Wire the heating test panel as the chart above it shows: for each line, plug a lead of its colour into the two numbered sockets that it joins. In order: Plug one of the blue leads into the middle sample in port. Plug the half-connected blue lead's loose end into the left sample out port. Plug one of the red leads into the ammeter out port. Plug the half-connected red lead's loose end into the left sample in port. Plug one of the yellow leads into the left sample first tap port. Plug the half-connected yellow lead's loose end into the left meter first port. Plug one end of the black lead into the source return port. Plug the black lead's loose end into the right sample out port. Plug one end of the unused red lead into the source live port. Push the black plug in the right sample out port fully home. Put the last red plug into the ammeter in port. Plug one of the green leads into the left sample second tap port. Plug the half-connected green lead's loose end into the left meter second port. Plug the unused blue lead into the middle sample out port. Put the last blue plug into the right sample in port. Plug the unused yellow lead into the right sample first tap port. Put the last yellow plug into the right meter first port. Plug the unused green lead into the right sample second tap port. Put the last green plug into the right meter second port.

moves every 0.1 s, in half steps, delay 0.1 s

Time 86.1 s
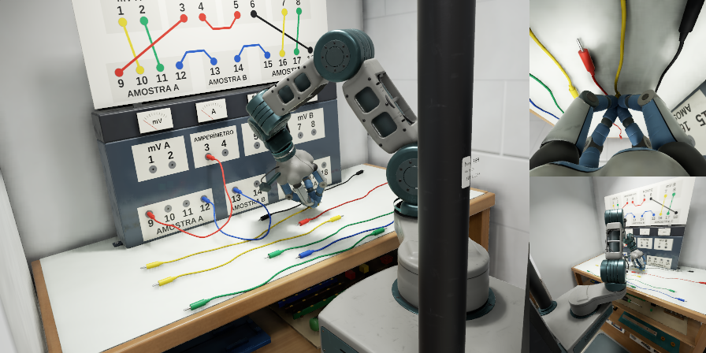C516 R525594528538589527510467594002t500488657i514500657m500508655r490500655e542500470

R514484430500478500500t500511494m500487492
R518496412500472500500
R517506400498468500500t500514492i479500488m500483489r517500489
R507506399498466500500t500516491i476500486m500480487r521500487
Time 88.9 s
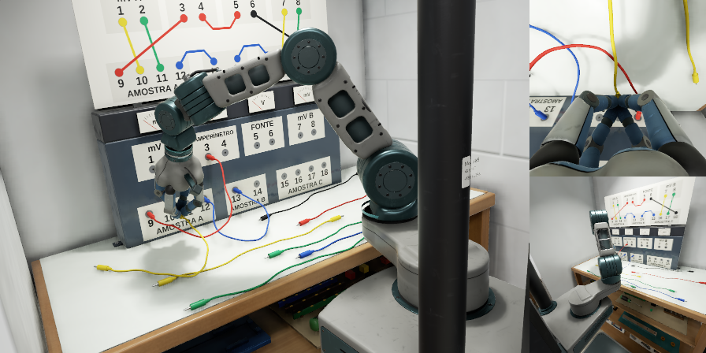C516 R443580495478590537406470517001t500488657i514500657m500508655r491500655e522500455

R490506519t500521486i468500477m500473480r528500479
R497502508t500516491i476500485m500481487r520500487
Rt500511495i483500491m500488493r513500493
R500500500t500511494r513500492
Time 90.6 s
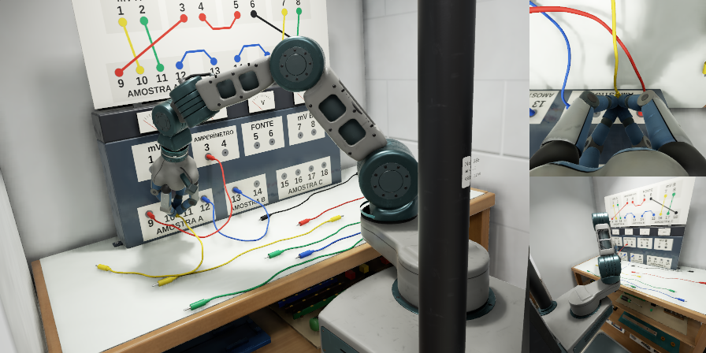C516 R438581502477590538407469518001t500488657i514500657m500509656r490500656e518502458

R490498521
R491498515
R493500511
R495500509
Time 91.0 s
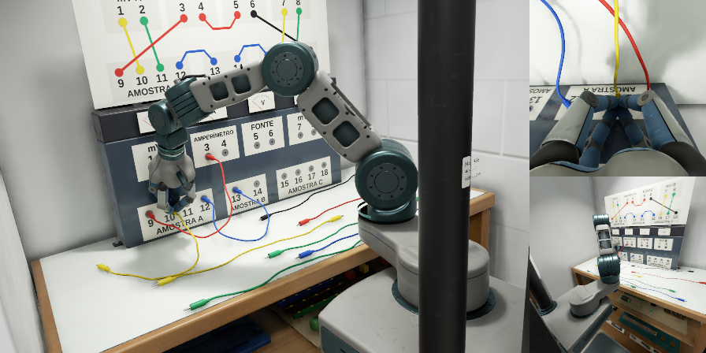C516 R436581507478590538407469519002t500488657i514500657m500509656r490500656e515504460

hold
R498500504t500513493i479500488m500484490r517500490
Rt500516491i476500485m500480487r521500487
Rt500518489i473500482m500477484r524500484
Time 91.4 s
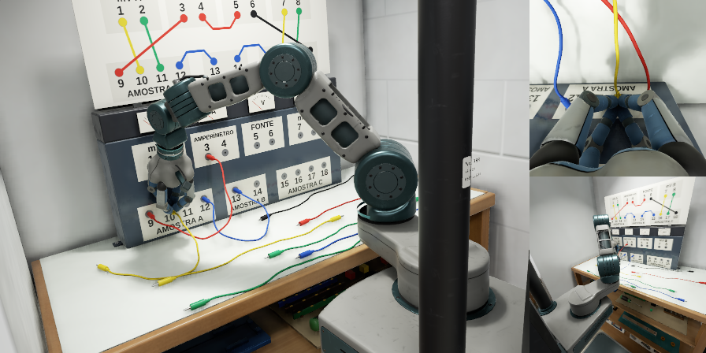C516 R436581507478590538407470519002t500488657i514500657m500509656r490500656e514505460

R500500504t500520487i469500479m500474481r527500481
R498500504502502502500t500524484i465500474m500470477r531500476
R497500506506502503500
R495500509513500507500
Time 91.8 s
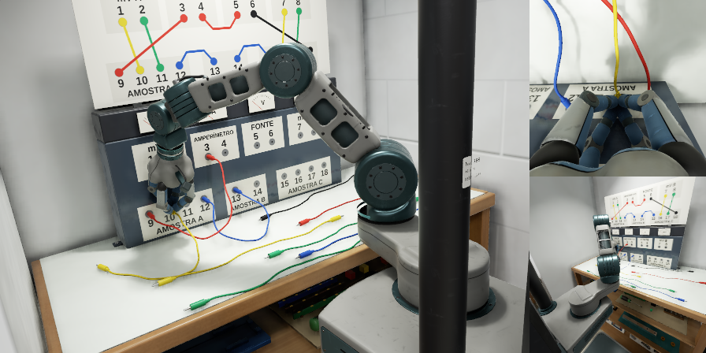C516 R436581507478590538407469520001t500488657i514500657m500508655r491500656e514505460

R495498511515500509500
R495496511515500509500
R492496517511500507500
R490498519
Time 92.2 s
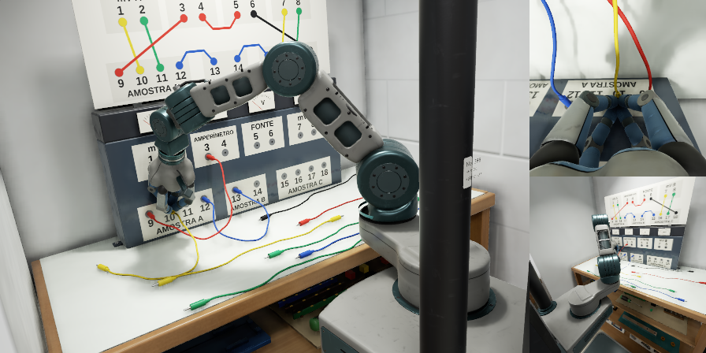C516 R435581508474585546408463516001t500488657i514500657m500508655r491500655e515504458

R488498521
R490500519
hold
hold
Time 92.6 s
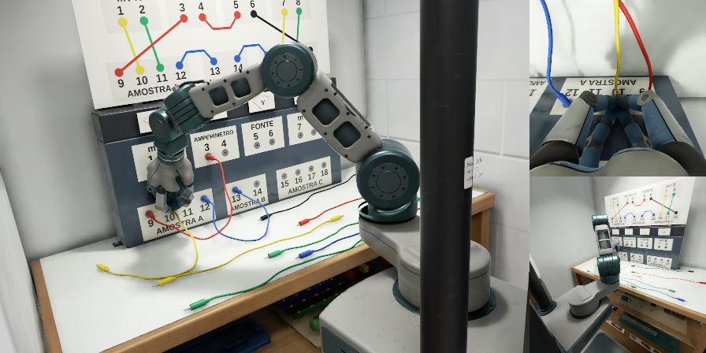C516 R434581509474585546408463516001t500488657i514500657m500507655r491500655e514504458

R497500512
R501500506
R502500502
R504500498
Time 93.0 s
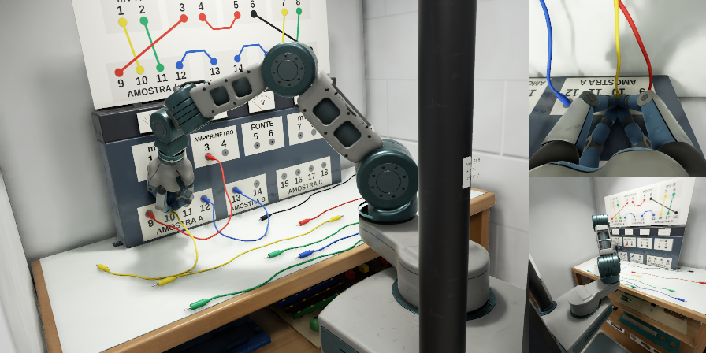C516 R434581509473584547409462516001t500488657i514500657m500507655r491500655e515504458

hold
R504500498
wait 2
Rt500521486i468500477m500474480r528500480
Rt500510493i481500488m500488491r514500490
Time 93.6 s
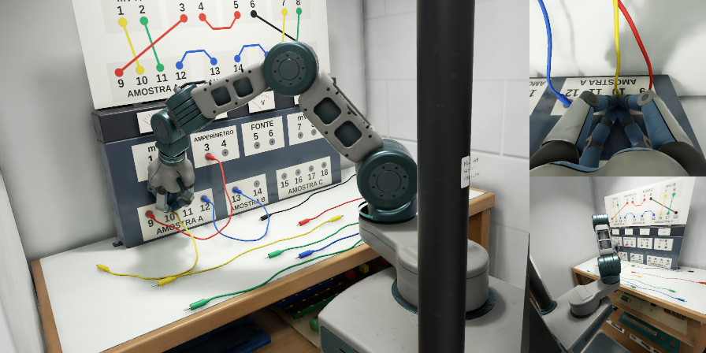C516 R434581509473584547409461516000t500488657i514500657m500508655r491500655e516504458

Rt500498499i499500498m500505500r497500500
Rt500493500i505500500m500511502r491500502
Rt500493501i506500500
R502500498t500493502i506500501m500507502
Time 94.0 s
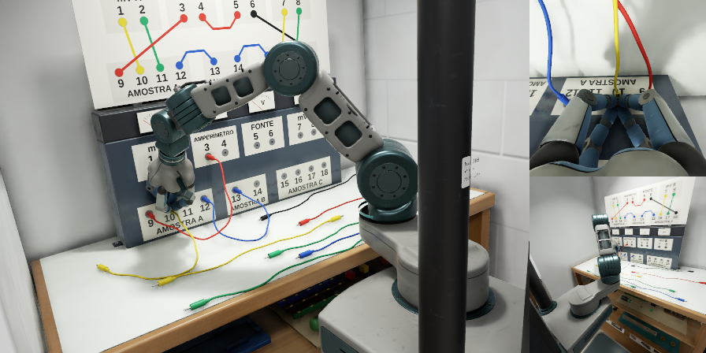C516 R435581509473584547409462516010t500484656i515500657m500513656r486500656e516504458

Rt500498501i505500501m500506502r495500501
Ri501500500
R500500504m500506502r495500501
Rt500501500i499500500m500506503
Ri499500500m500506503r495500502
Rm500507503
hold
R498498502m500508503
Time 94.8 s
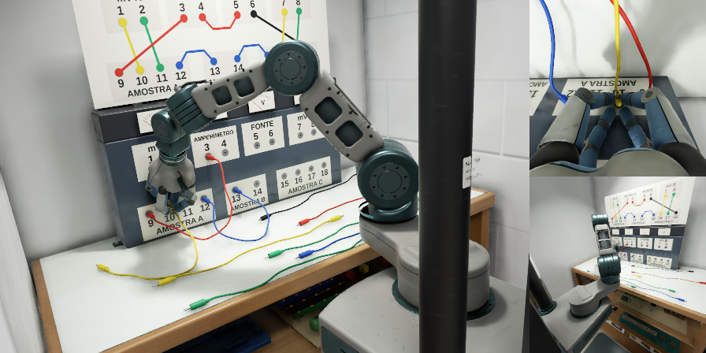C516 R435581508473584547409462515017t500481658i519500657m500517657r482500657e516504458

R500494500r495500502
R497488492m500508503
R490486483498496500500r496500502
R479488468498492500500r499500501
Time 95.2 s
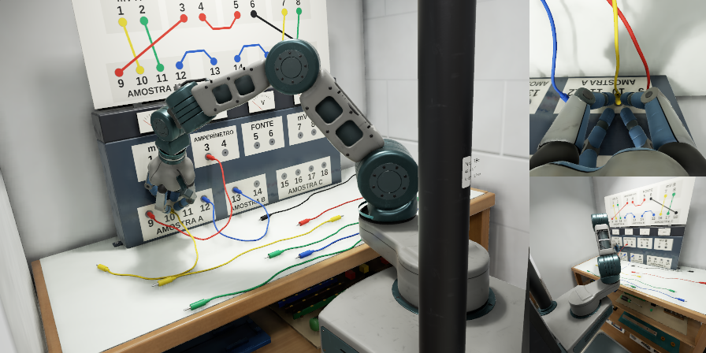C516 R435579507473584547409462515021t500481658i519500657m500521658r478500658e516503457

R466492455498488498500m500501500r503500499
R450498442496482498500m500496499
R436506436496478496500m500495498e464520485
R429512430496478496500
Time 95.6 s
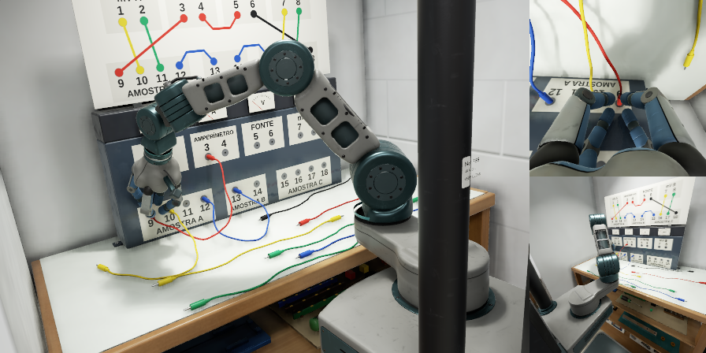C516 R426578497469585542407463506023t500481658i519500657m500523659r480500658e513503454

R425514427496476496500
R425516431496476498500
R432518436496478498500m500499500
R443518445498484498500
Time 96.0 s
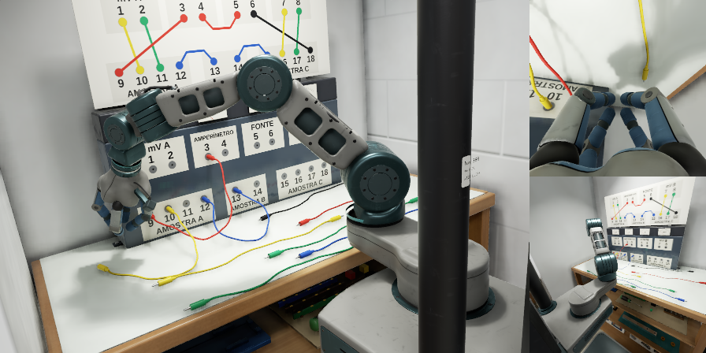C516 R410581481465587534406466491020t500481658i519500657m500520658r480500658e503508450

R456518456498488498500
R469516471498492500500
R482514484
R491508493500498500500
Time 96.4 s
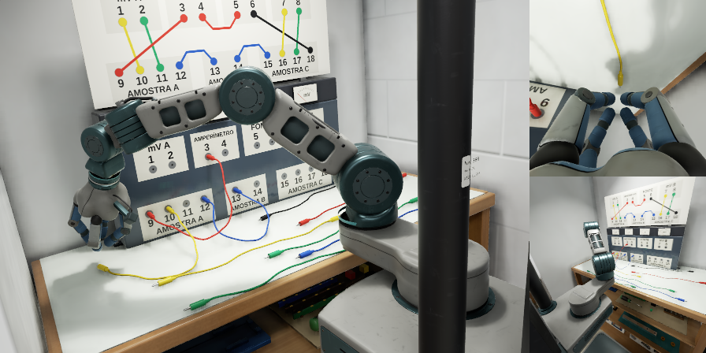C516 R402585473464588529407467485019t500481658i519500657m500519658r480500658e495513446

R498504496500498500500
hold
hold
hold
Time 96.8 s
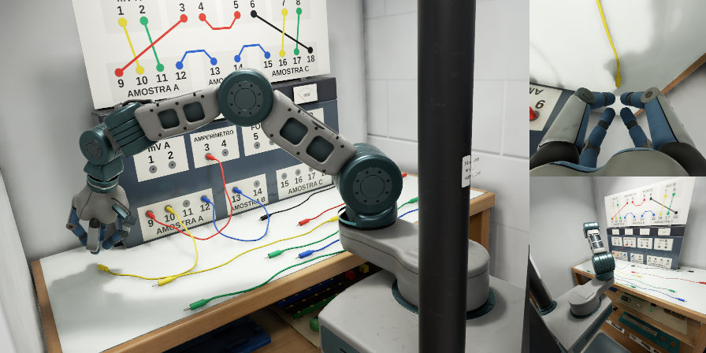C516 R401586472463588529407467484019t500481658i519500657m500519658r480500658e494513446

R498500498
hold
hold
hold
R500508500
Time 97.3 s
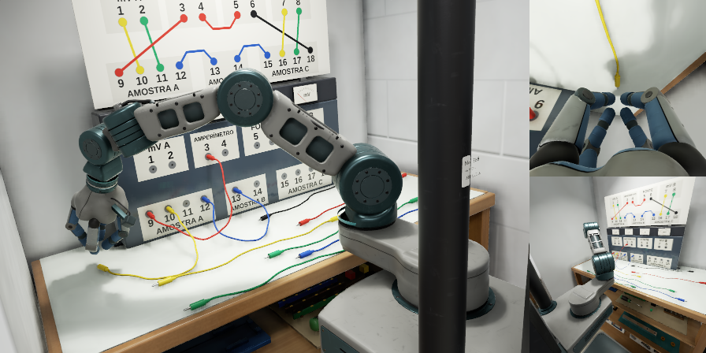C516 R401586472463588529407467484019t500481658i519500657m500519658r480500658e494513446

R500520500
R500534500
R498540500502500502500
R498540500
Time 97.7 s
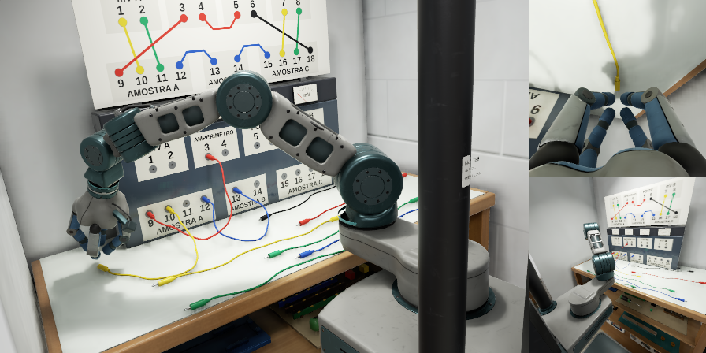C516 R401590472464588529407467484019t500481658i519500657m500519658r480500658e493515446

R500534502
R500520502
R502512500t500506500i495500500m500495500r505500500
hold
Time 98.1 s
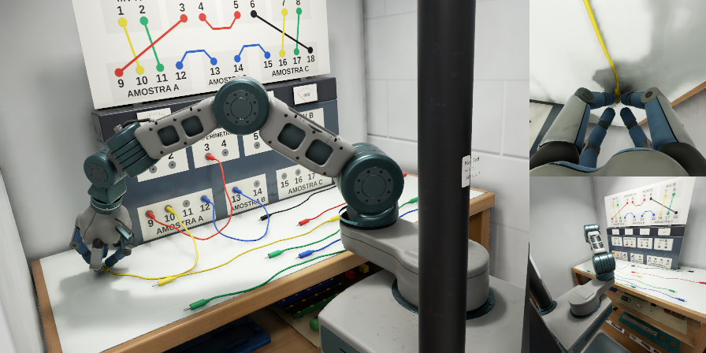C516 R400597472463588530407466484019t500481658i519500657m500519658r480500658e492517446

R500504500t500506500m500494500r505500500
R500504502i495500500m500495500r505500500
R500506500t500507497i491500496m500492496r508500496
R500508500t500516491i478500488m500480488r520500488
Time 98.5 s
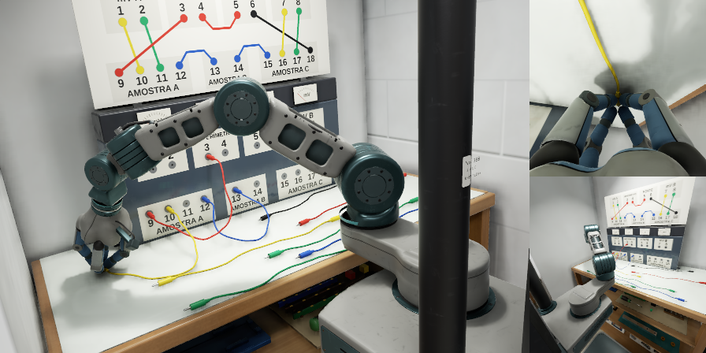C516 R401598472463588530407466484008t500486659i516500658m500513658r486500658e492517446

R500510502t500521487i471500481m500474482r526500482
Rt500517490i475500485m500479487r521500487
Ri477500486m500481488r520500488
Rt500516491r519500488
hold
Ri478500487m500482489r519500489
hold
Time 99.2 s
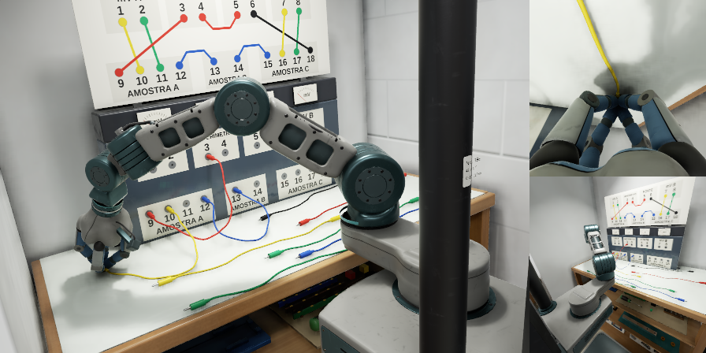C516 R401598472463588530407466484001t500488657i514500657m500508655r490500656e492517446

Rm500483489r518500489
R498504502
R500500502t500515492i479500488
R500488502
R500474504t500517490i475500485m500480487r521500487
R506460503500502500500t500520488i470500481m500475483r525500483
R516450504t500515492i478500487m500482489r518500489
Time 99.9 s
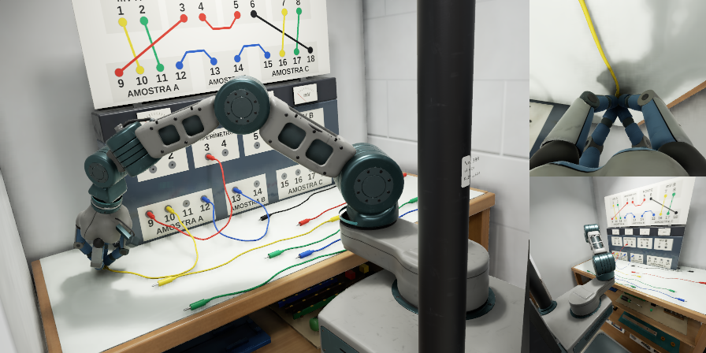C516 R401596472463588530407466484001t500488657i514500657m500508655r490500656e492516446

R527442512500506500500t500512493i483500490m500487492r513500492
R540436518498510498500e535474507
R550434523498514498500t500513493i481500489m500485491r516500491
R561432526500516498500t500516491i477500486m500482488r519500488
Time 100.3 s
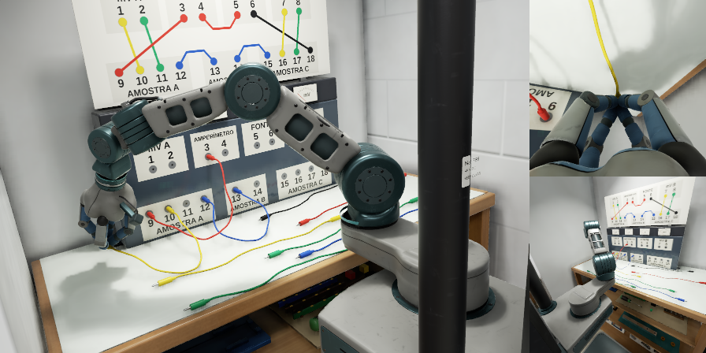C516 R406584474464588531407467488001t500488657i514500657m500508656r490500656e498511447

R567432528500516498500t500518489i474500483m500479485r523500485
R569432530498518498500t500520488i471500481m500476483r526500483
R571432531498518498500t500523486i468500478m500473480r528500480
R569434532498518496500t500525484i465500474m500470477r531500476
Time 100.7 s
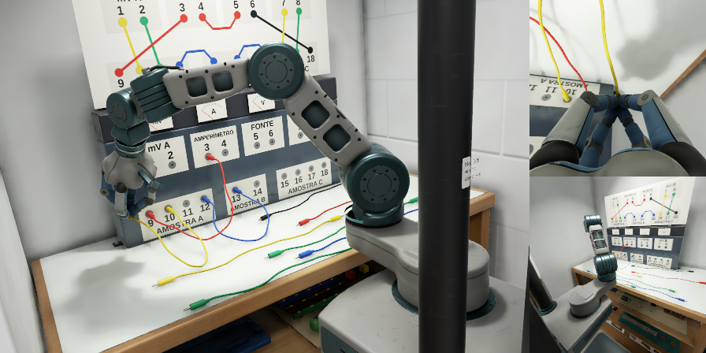C516 R420569481468589534406467499001t500488657i514500657m500508655r490500656e509503448

R563440534498518496500
R554448535500516496500
R540460536500512498500
R523474536500510498500
